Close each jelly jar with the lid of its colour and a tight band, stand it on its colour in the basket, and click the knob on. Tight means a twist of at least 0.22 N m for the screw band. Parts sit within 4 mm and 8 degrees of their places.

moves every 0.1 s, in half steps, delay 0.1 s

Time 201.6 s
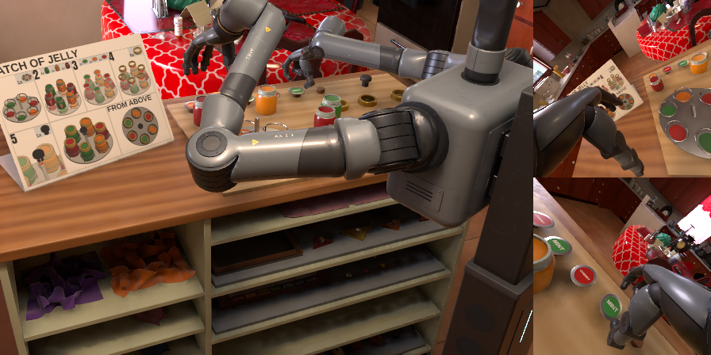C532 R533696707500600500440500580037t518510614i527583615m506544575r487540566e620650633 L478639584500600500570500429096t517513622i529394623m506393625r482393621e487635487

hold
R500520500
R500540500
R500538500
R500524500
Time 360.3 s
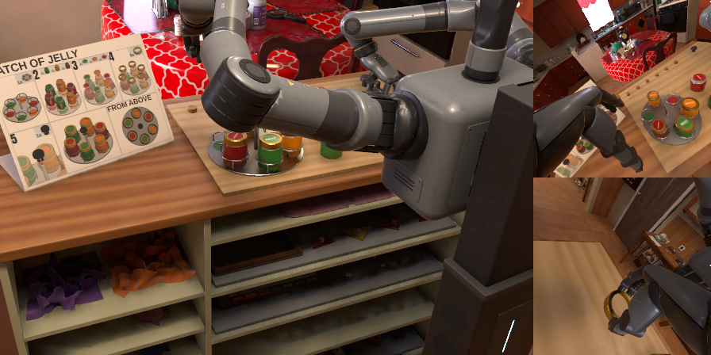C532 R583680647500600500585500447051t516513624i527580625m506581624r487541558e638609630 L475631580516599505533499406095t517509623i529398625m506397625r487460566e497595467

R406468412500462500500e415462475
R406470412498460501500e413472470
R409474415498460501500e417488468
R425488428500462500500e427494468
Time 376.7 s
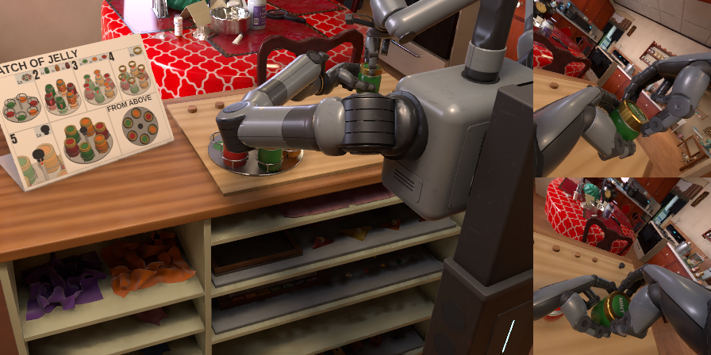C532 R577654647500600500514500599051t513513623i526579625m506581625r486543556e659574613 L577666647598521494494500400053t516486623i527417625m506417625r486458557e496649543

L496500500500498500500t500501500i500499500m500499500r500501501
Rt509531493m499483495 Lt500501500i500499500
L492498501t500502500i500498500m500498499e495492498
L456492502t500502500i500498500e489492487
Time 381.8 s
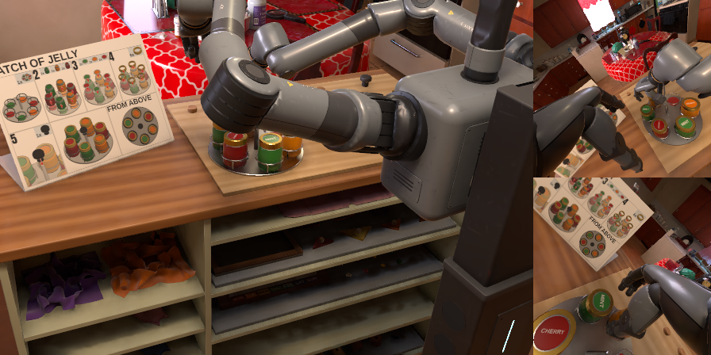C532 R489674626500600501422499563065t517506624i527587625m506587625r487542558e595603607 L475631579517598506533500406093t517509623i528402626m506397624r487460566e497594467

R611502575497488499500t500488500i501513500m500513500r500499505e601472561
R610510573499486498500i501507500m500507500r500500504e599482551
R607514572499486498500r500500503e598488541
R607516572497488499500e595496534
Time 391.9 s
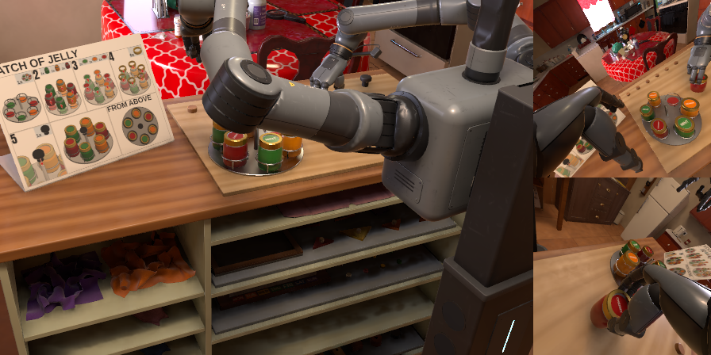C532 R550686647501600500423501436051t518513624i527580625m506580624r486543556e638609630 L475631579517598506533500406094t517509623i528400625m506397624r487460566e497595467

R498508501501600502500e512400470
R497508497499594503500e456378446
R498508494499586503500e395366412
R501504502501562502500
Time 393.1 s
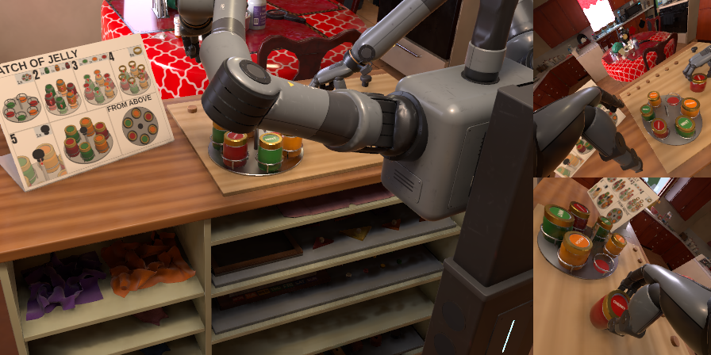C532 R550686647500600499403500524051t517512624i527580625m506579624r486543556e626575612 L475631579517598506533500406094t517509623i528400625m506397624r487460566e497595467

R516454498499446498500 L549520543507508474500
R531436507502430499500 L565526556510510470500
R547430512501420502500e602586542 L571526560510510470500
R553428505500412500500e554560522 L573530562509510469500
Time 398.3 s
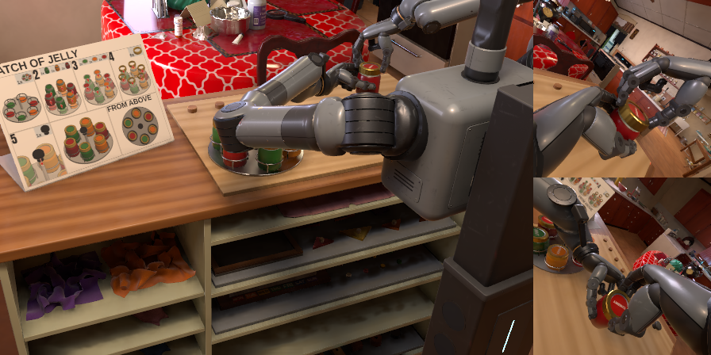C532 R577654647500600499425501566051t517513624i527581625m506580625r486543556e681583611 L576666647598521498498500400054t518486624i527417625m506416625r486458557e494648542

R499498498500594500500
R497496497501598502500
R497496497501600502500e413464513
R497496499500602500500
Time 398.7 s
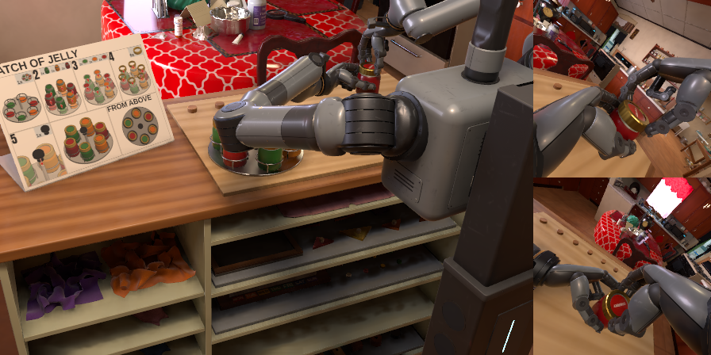C532 R577654647499600499478501598051t517513624i527580625m506579625r486543556e673580613 L576666647598521498498500400054t517486624i527417625m506416625r486458557e494648542

R500496500500602500500
R500498500499602498500e397480501
R500498500499602498500
R500496500499600498500t505531493e405490492
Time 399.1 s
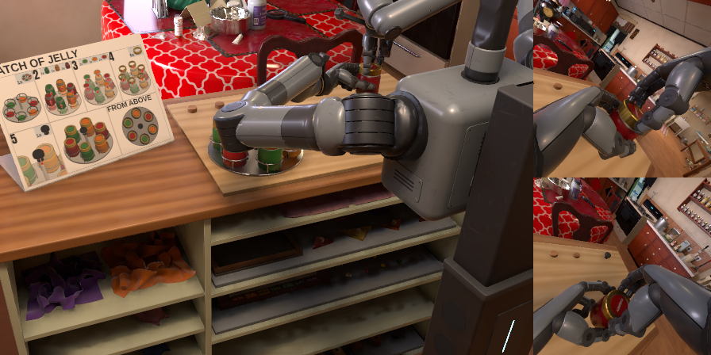C532 R577654647499600500560501580051t516513624i527580625m506579625r486543556e647574615 L576666648598521498498500400054t517486624i527416625m506415625r486458557e495648542

R500496500500600500500
R500496500502592499500e429506495
R502498499499580498500e438500485
R502498499498564501500
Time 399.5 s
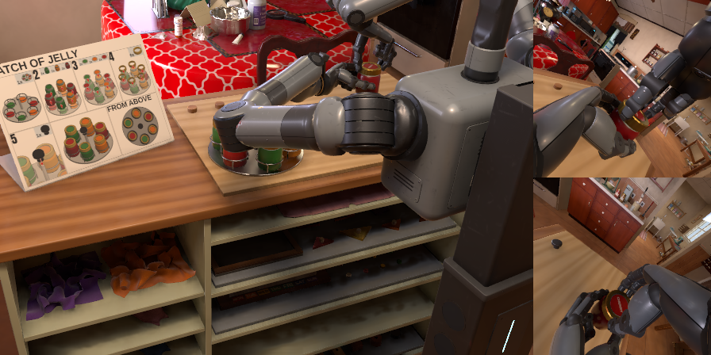C532 R577655647500600500597500524051t516513624i527580625m506579625r486543556e631574613 L576666648598521497498500400054t517486624i527416625m506415625r486458557e495648542

R502496499500550500500e464498486
R502496499500532500500
hold
Rt510531494i499486498m499484496
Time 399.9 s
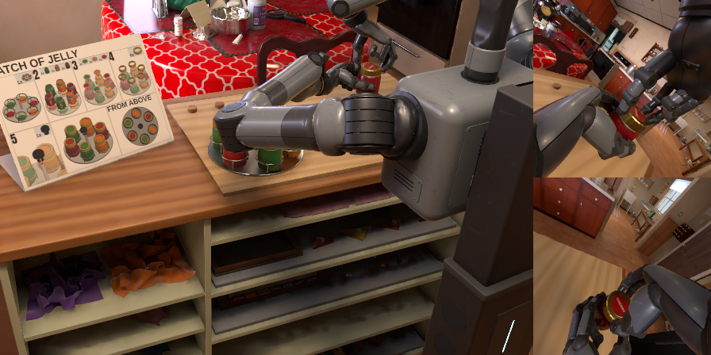C532 R577655647500600501600500501051t512513623i527580625m506580625r486543556e627574611 L576666647598521496496500400054t516485624i527416625m506415625r486458557e495649542

hold
Lt503477496i499512499m500514498
Rt511531494m499484496 L498502501500498500500t501491499i500504500m500505499
Lt500501500i500499500m500499500
Lt500501500i500499500
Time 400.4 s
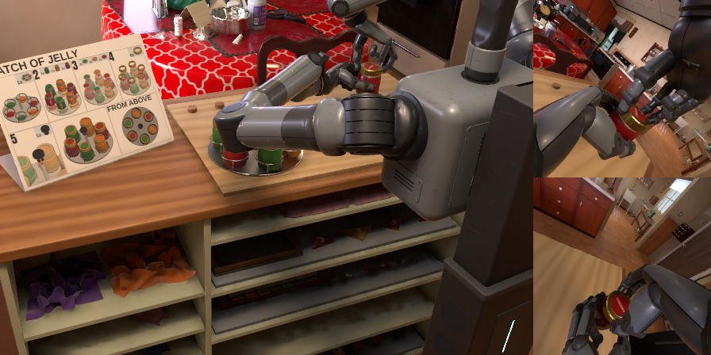C532 R577655647500600501600500501051t515512624i527580625m506579625r486543556e627574611 L576666647598521495495500400055t516486623i527416625m506414625r486458557e495649543

L494498500t500501500i500499500m500498500
Rt504532493m499487497 L459490499t500502500i500499500m500498500
L418480498t500506500i500496500m500495500r500500501
L393472484500496506500t500513500i501491500m500490500r500501505e467480455
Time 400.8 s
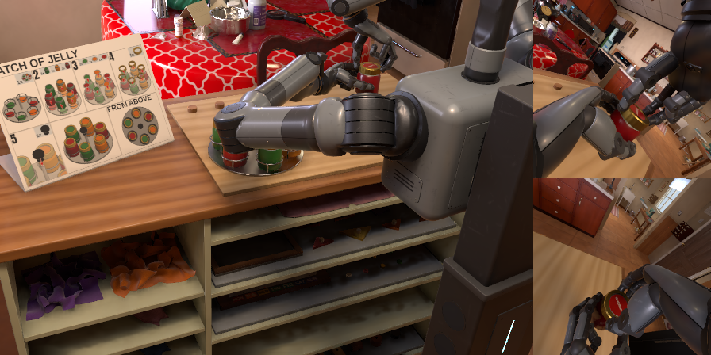C532 R577654647499600500600501500051t520512624i527580625m506578625r486543556e627574611 L570665648598521497497500400061t516489624i527412625m506412625r486458557e493649539

L387466464501494513500t500516500i501486500m500486500e456458442
Rt501531493m499487496 L393462445501492523500t501514500i501487499m500487499r500501505e449438425
R497498497500498500500 L401460433500492532500t501509499i501494499m500494499r500501505e452422416
R471502492500474500500e479500491 L408458429499492537500i500499500m500499499e463414411
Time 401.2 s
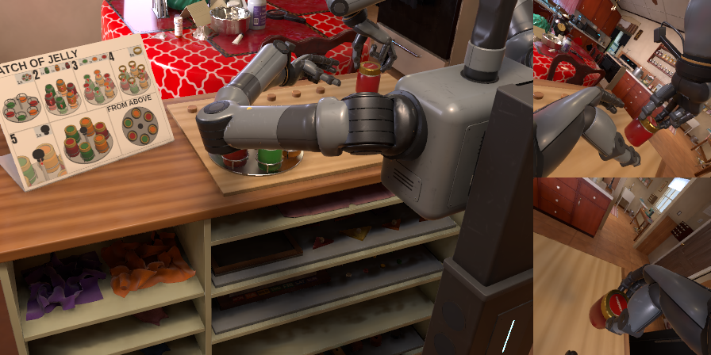C532 R577655647500600500600500500050t521512624i527580625m506578625r486543556e626574611 L546658639594534502503500400093t516506624i529397624m506396625r487459563e483636523

R437510488500448500500t500531493m499487496e465502488 L408460424499490537500i500501501r500501503e474414407
R409514482500434500500e452512487 L409460422497490536500t500501500m500501500e486418404
R391518478500430500500e443520486 L409460420497490537500r500500501e500424406
R385520476502430499500e440524485 L411460421496490538500e509430408
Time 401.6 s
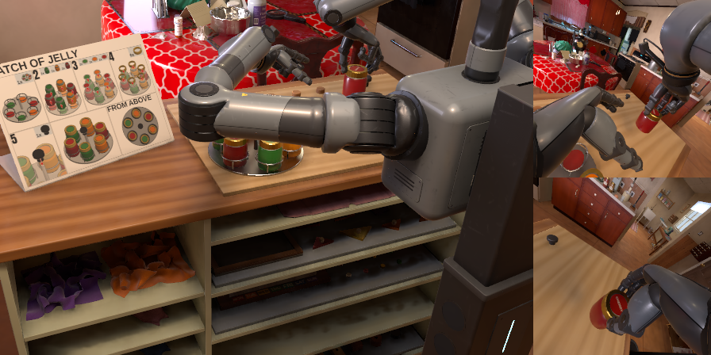C532 R562657644500600500593500538051t519513624i527581625m506579625r486543556e616577608 L525650623581558509511500401095t517509623i529399625m506397624r487460566e480618502

R386520478503432501500e444526483 L411460421493490537500e518434414
R387522480501432502500e449528484 L414462422493492537500
R387524480501430502500e451530485 L414462422493492537500
R391530478501430502500t501530493i500485497m499486496e458532486 L414460422493490537500
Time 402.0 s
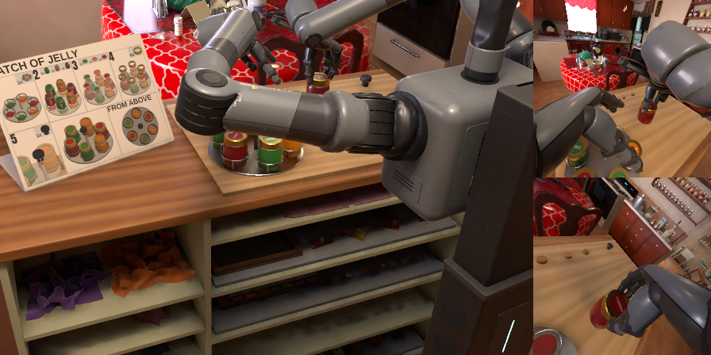C532 R537663640501600500562500579050t518513624i527581625m506579625r486543556e604583605 L505643605561579512519500402094t517509623i529399625m506397624r487460567e485604484

R400536479501432502500e464536490 L414462422490490536500
R423540485501432502500e484526502 L415462424490490536500
R451540491501434502500e502512512 L416462428490490536500
R479526495499456503500e511502513 L431468439489490537500
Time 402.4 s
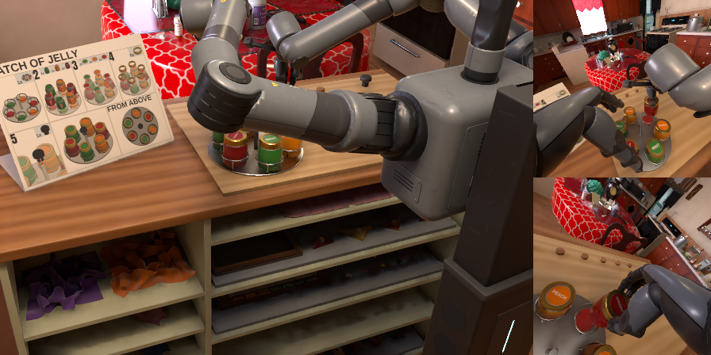C532 R518671636501600500515500599050t518513624i527580624m506579625r486543556e599590604 L485635588536592511528500404094t517509623i529399625m506397624r487460567e494596471

R496508500 L450476453488490535500
L471486475492494523500
R500498500501500502500 L490494491
R498498501 L497500499499500503500
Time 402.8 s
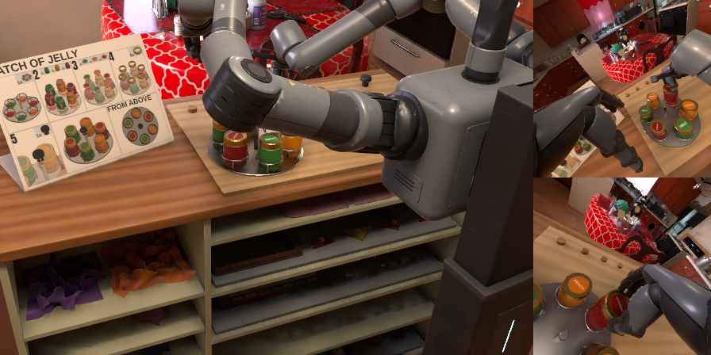C532 R516674636500600499502501600050t517513624i527580624m506579625r486543556e600590605 L475631580517598506533500406094t517509623i529399625m506397624r487460567e497594467

hold
Rt501530493i500485498
hold
hold
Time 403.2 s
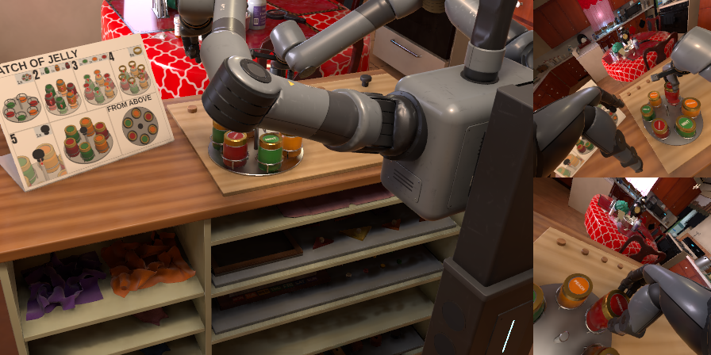C532 R516674636500600500502500600051t517513624i527580624m506579625r486543556e600590605 L475631580516599506533500406094t517509623i529399625m506397624r487460567e497594467

hold
R503522501
R507546502
R506548500
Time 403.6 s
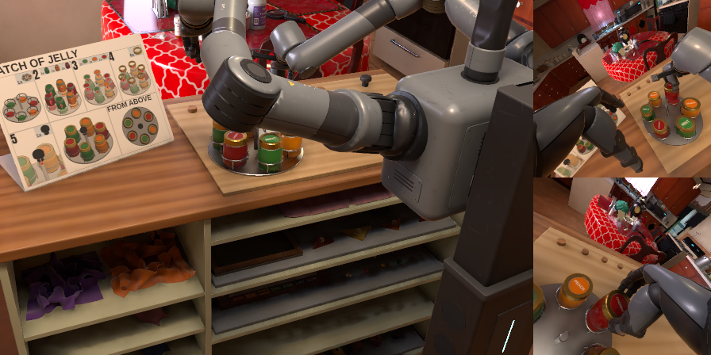C532 R516676636500600500502500600051t516513623i527580624m506579625r486543556e600590606 L475631580516599506533500406094t517509623i529399625m506397624r487460567e497594467

R503536501
R500522500
R500512500
R502504499
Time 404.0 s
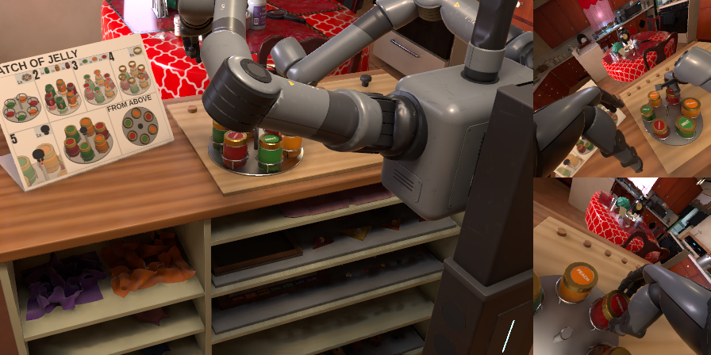C532 R517685636500600500502500600051t516513623i527580624m506579625r486543556e598595607 L475631580516599506533500406094t517509623i529399625m506397624r487460567e497594467

hold
hold
R500498500
R500500500t502523496i500489499m499489497
Rt501508500i500496500m500496500
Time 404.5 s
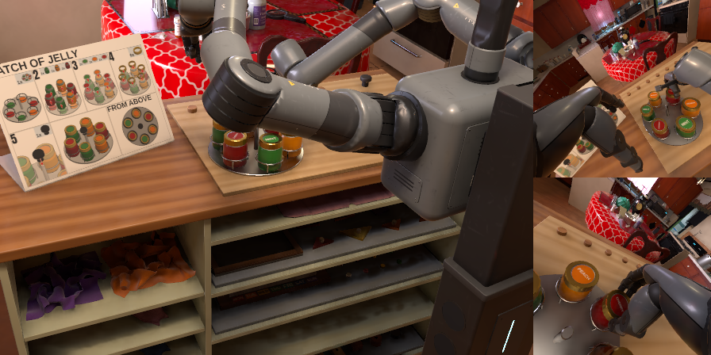C532 R517685636500600500502500600051t516513623i527581624m506579624r486543556e598596607 L475631580516599506533500406094t517509623i529399625m506397624r487460567e497594467

R501500497500502500500t500499500i500501500m500501500
Rt500499500i500501500m500501500
R500496500t500499500i500502500m500502500
R500472500t500498500i500502500m500502500e504480494
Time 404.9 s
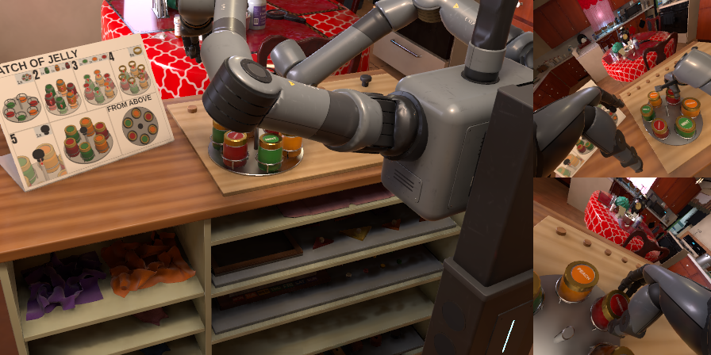C532 R517685636500600500503500600055t516510624i527582624m506581625r486543556e598596607 L475631580516599506533500406094t517509623i529399625m506397624r487460567e497594467

R500448500t500494500i501505500m500505500r500499502e510468492
R500442500t500490500i501510500m500510500r500499505
R502450499t501489500i501512500m500512500r500499505 L502498499
R503470501i501508500r500499505
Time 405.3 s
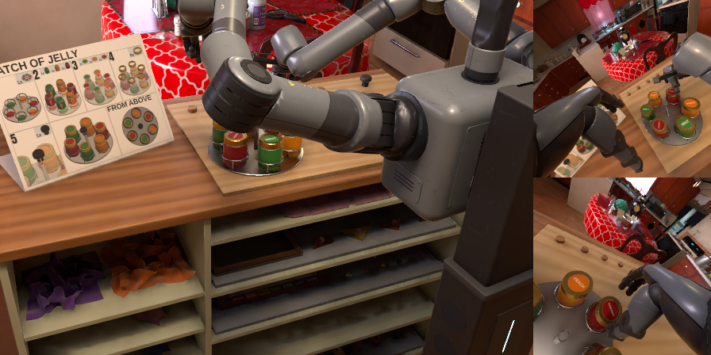C532 R517674636500600500503500600074t516501624i528592625m506591625r487542560e601589606 L475631579516599506533500406094t517509623i529399625m506397624r487460567e497594467

Rt501497500i500502500r500499505
R500500500r500499504
Rr500499503
B500500501
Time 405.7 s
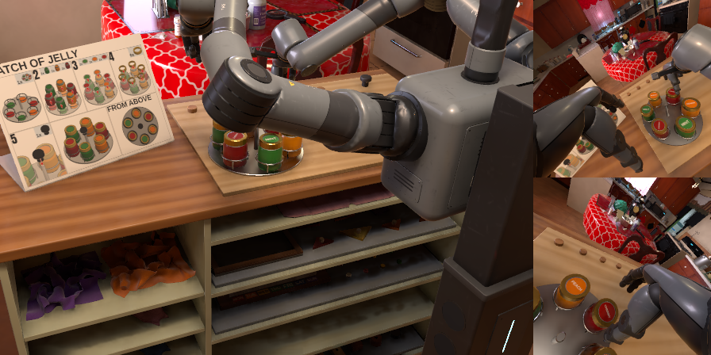C532 R517673636500600500503500600080t517498624i528595625m506595625r487541566e601589606 L475631580516599506533500406094t517509623i529399625m506397624r487460567e497594467

B500500511
B500500528
R497500499 L499500496 B500500546
R495498493 B500500554
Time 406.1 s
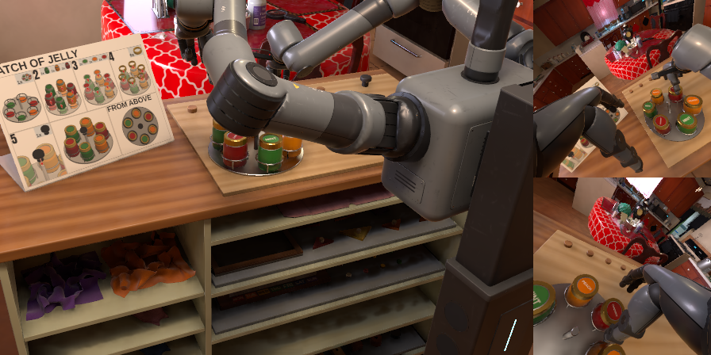C532 R508673630500600499495501600080t517498624i528595625m506595625r487540566e594589605 L471631570516599507540500408094t517509623i529399625m506397624r487460567e501594459

B500500550
R499498498 B500500534
R504500505 B500500513
R506502510 L506498510
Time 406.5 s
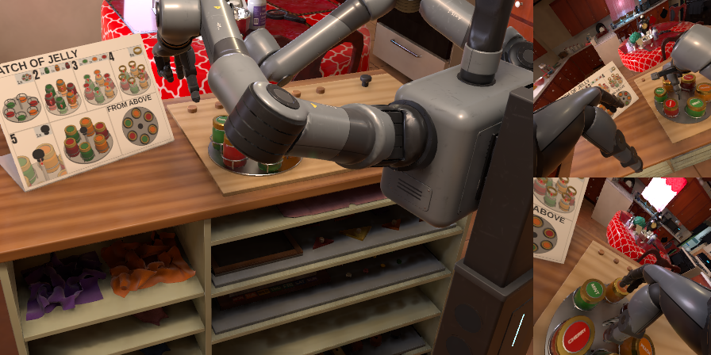C532 R495673616500600500484500599080t517498624i528595625m506595625r487540566e584589602 L465631553515598509550500413094t517509623i529399625m506397624r487460567e507594448

hold
hold
hold
L498500494
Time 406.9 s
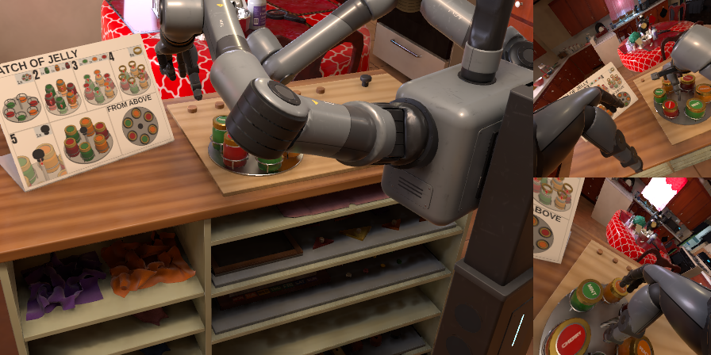C532 R497673618500600500485500599080t517498624i528595625m506595625r487540566e585589603 L465631555515599508549500413094t517509623i529399625m506397624r487460567e507594448

hold
hold
hold
hold
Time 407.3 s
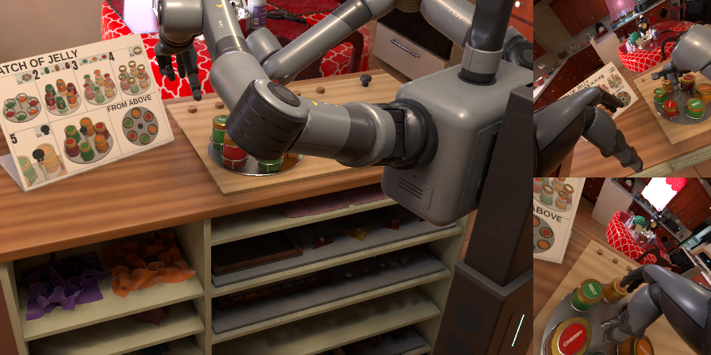C532 R497673618500600500485500599080t517498624i528595625m506595625r487540566e585589603 L465631555515599508549500413094t517509623i529399625m506397624r487460567e507594448

R527502530500498500500
R555506564
R573508589500496500500e562478549
R582510601500496500500e568478549
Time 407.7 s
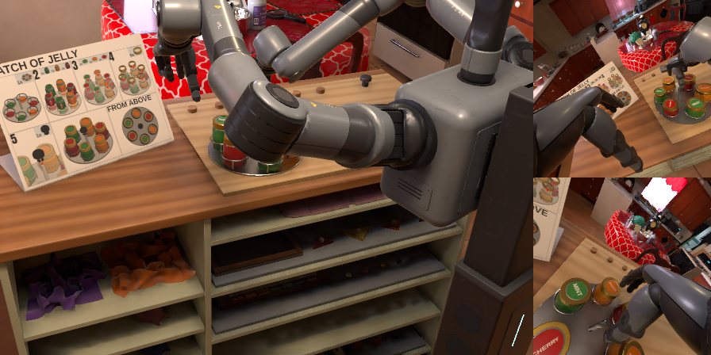C532 R504674627500600500484500599080t517498624i528595625m506595625r487540566e590587607 L465631554515598509549500413094t517509623i529399625m506397624r487460567e507594448

R585508602500496500500e573484549
R584510600e576492546
R583510598499496498500e578504547
R584510600e586518550
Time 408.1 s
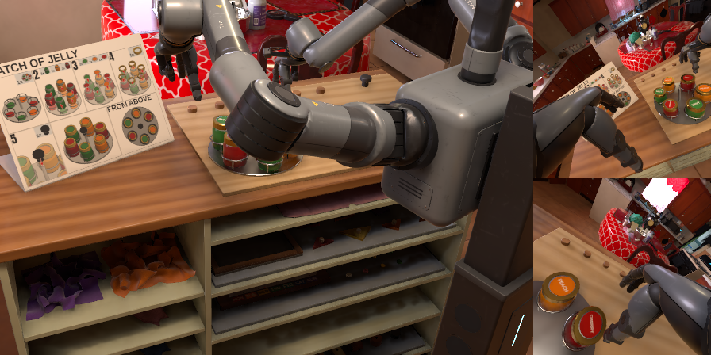C532 R522676649500600500481500598080t517498624i528595625m506595625r487540566e606584618 L465631555515599509549500413094t517509623i529399625m506397624r487460567e507594448

R587510603500498500500e594532554
R585510602500496500500e587532541
R585510602500496500500e583534532
R584510600500496500500e576534524
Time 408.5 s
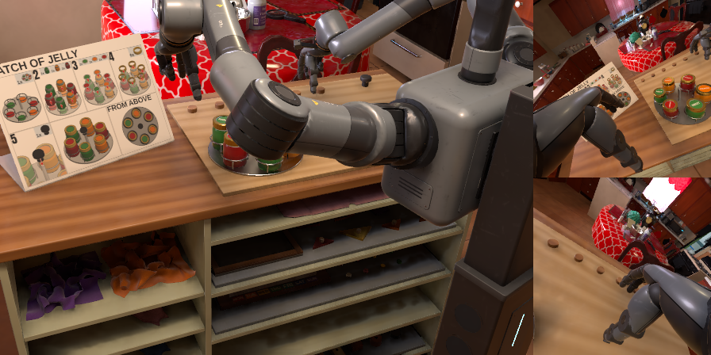C532 R541678672500600500478500597080t517498624i528595625m506595625r487540566e625589628 L466631555515599509549500413094t517509623i529399625m506397624r487460567e507594448

R584510600e562524515
R584512600502498499500e558528512
R584512600502496499500e552536512
R584514600500496500500e540530508
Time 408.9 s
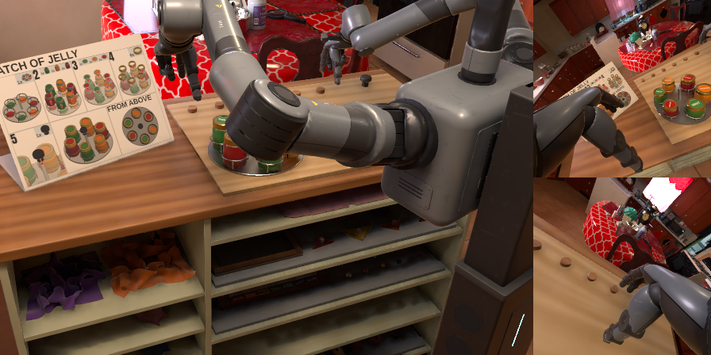C532 R561681697500600500475500597080t517498624i528595625m506595625r487540566e642598633 L465631555515599509549500413094t517509623i529399625m506397624r487460567e507594448

R584516600e526524505
R584516600502496499500e513524506
R582520599502496499500e502528506
R578524594
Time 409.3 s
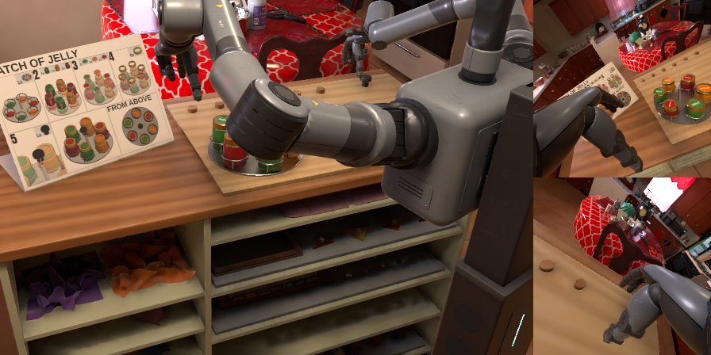C532 R579685719500600499472501596080t517498624i528595625m506595625r487540566e645604635 L465631555515599509549500413094t517509623i529399625m506397624r487460567e507594448

R562530577500498500500
R544534554502496499500
R521522526
hold
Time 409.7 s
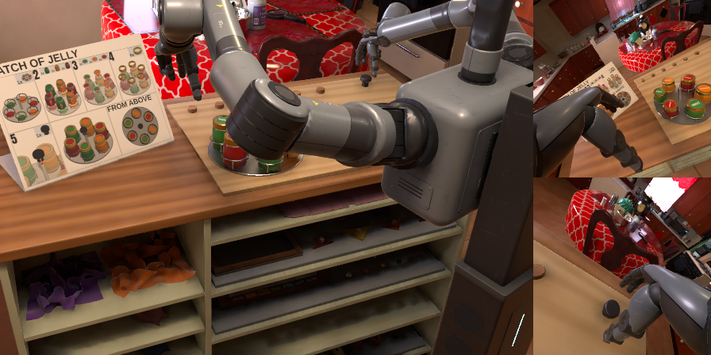C532 R590691731500600499470501595080t517498624i528595625m506595625r487540566e643611636 L465631555515599508549500413094t517509623i529399625m506397624r487460567e507594448

hold
hold
hold
R501502502
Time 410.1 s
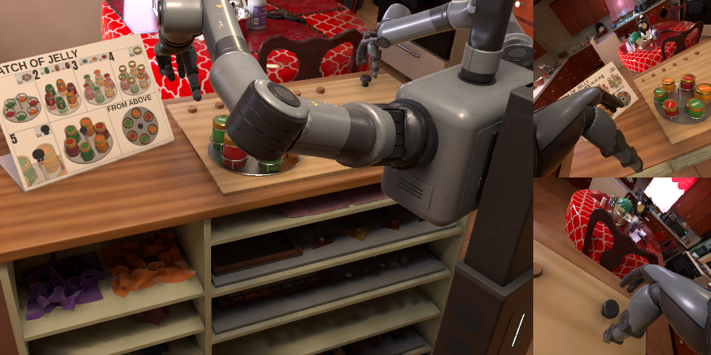C532 R589691731500600500470500595080t517498624i528595625m506595625r487540566e643612636 L465631555515599509549500413094t517509623i529399625m506397624r487460567e507594448

hold
hold
hold
R497518499t500505500i499494500m500495500
R496538500t500511500i499489500m500489500
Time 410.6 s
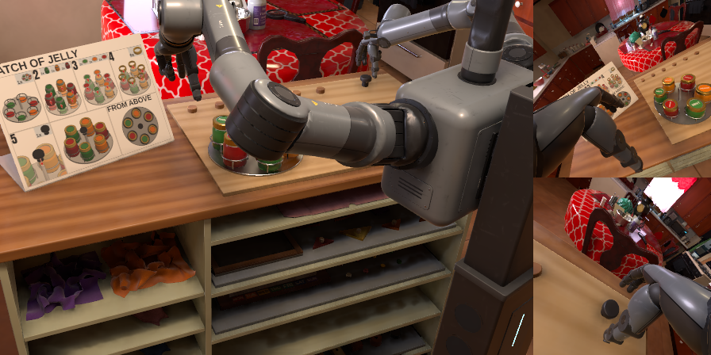C532 R589691732500600500470500595080t517498624i528595625m506595625r487540566e643612636 L465631555515599509549500413094t517509623i529399625m506397624r487460567e507594448

R497538499498500501500t500511500i499488500m500488500
R497524499t500511500i499488500m500488500
R500510500501500502500t500510500i499488500m500488500
Rt500510500i499488500m500488500
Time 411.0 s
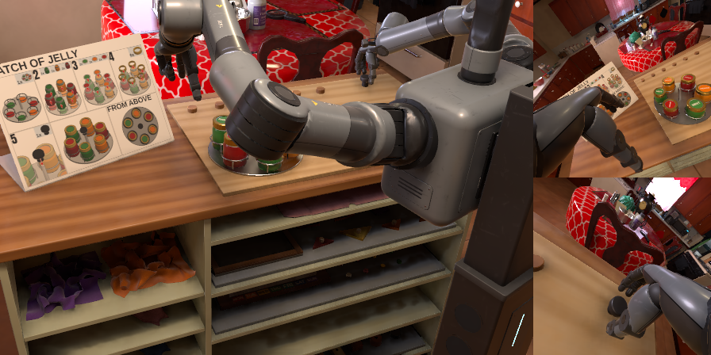C532 R589698731500600499470501595056t517510624i527581625m506582625r487540566e641616637 L465631555515599508549500413094t517509623i529399625m506397624r487460567e507594448

Rt500509500i499488500m500488500
Rt500509500i499495500m500495500
Rt500510500i500495500m500494500
Rt500505499i500496499m500497499
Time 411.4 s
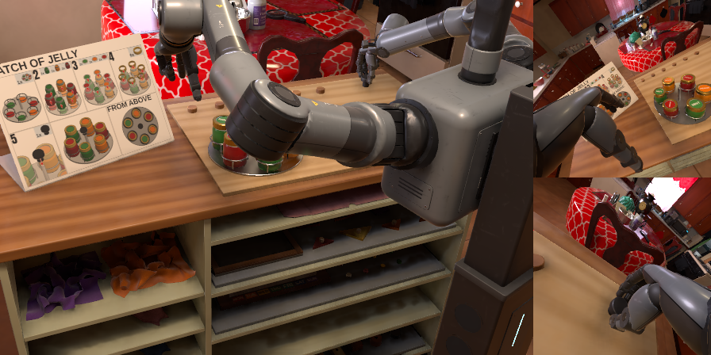C532 R589699731499600500470500595032t517520624i525568625m506569625r487540566e641616637 L465631555515599509549500413094t517509623i529399625m506397624r487460567e507594448

Rt501514496i499490497m500491496r500500498
Rt502525492i499485495m500486494r500500497
R497496497500498500500t502526492
R482476477500492500500t503528491i499485496m500486495r500500497e511470496
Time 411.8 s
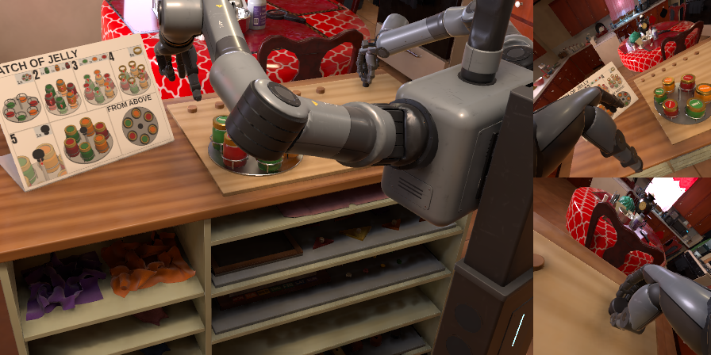C532 R589699731500600500470500595028t517523623i525566624m506567624r487540564e641616637 L465631555515599509549500413094t517509623i529399625m506397624r487460567e507594448

R464454452500484500500m500485495r500500497e523450493
R443448426500478500500e532446488
R430456407500474500500t503526492r500500497e527452487
R425462401500472500500t502524493i499486496m500487495
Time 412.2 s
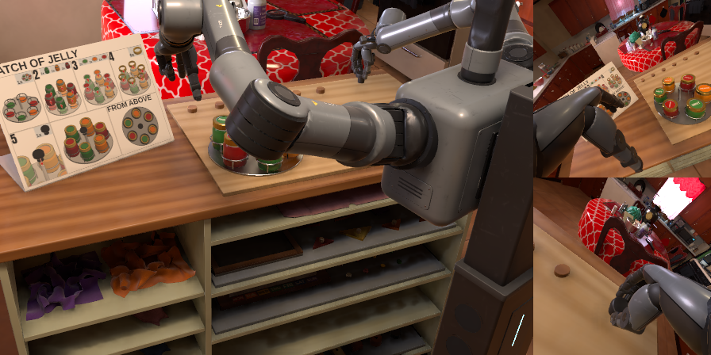C532 R581691722499600500460500592027t517523623i525566625m506567625r487540561e645608635 L465631555515599508549500413094t517509623i529399625m506397624r487460567e507594448

R422466399498472501500t502522494i499487497m500488496r500501497
R420466398498472501500t502520495i499489497m500489496
R421466398497472499500t502518496i499490497m500490497e495474493
R421466398497472499500t501516496m500491497r500501499e487474494
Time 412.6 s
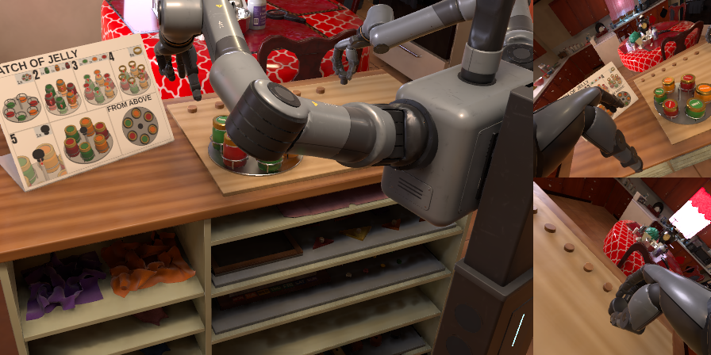C532 R565683700499600501442499581027t517523623i525566625m506567625r487541558e649601633 L465631555515599508549500413094t517509623i529399625m506397624r487460567e507595448

R420468398500472500500t501515496i499492497m500492497e481476495
R420470398500472500500t501515497i499492498r500501499e477480496
R422472399498472501500t502518496i499491498m500491497e471482496
R422472399498472501500t502524494i499488497m500489496e464482497
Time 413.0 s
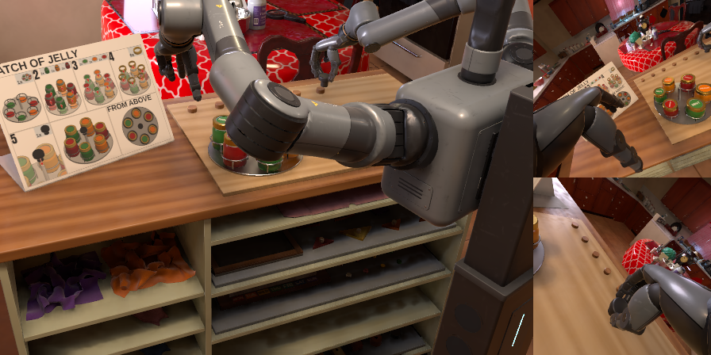C532 R545675674500600500424500565028t517521624i525565625m506566625r486542557e644594632 L465631555515599509549500413094t517509623i529399625m506397624r487460567e507594448

R421470398498472501500t502525493i499488496e457482495
R421470398500472500500e452482493
R422472399500472500500t502523494e447484491
R421474398498472501500e443486490
